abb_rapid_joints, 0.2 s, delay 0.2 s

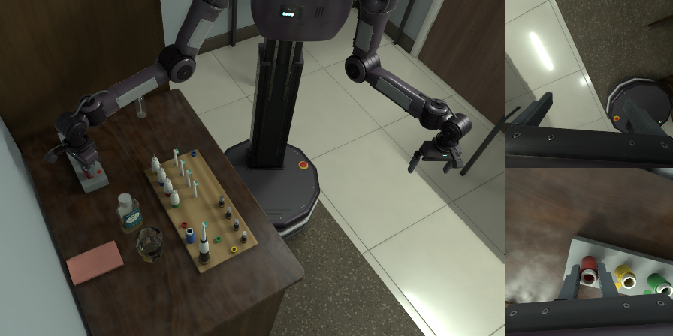R joints 15 23 54 56 -14 -83 -2, 358 -647 65, 0 0 -100, -65 -76 -1, 25. L joints 0 0 37 96 1 -97 -38, 375 457 106, 0 0 -100, 0 -100 0, 110. Torso joints 842. Base. Camera 1217 -239 1256, -59 8 -80, 4 100 7
T_ROB_R: MoveAbsJ [14.6,23.4,53.9,56.3,-14.5,-83.4,-2.4], vmax, fine, tool0;
T_ROB_R: g_MoveTo 25.5;
T_ROB_L: MoveAbsJ [0.3,0.3,37.3,96.4,1.0,-96.8,-38.2], vmax, fine, tool0;
T_ROB_L: g_MoveTo 110.0;
Set_torso [841.9];
Set_base [0.0,0.0,0.0];

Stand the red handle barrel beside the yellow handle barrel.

T_ROB_R: MoveAbsJ [14.9,24.2,53.0,52.5,-13.8,-80.4,-2.5], vmax, fine, tool0;
T_ROB_R: g_MoveTo 13.9;
